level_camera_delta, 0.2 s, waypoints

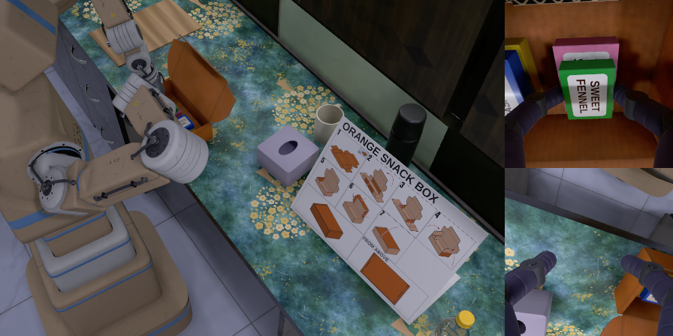R -187 1045 796, 8 99 12, -80 -1 60, 59, tips 0 -38 146, 0 37 147. L -266 1162 1098, 17 98 12, -59 0 81, 41, tips 0 29 146, 0 -28 147. Base. Camera 2006, 0 80 60, 100 0 0

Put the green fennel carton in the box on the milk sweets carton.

R527496532510493504492t500505500i500495500 L499494500500500500502t500502500i500498500 B500500500
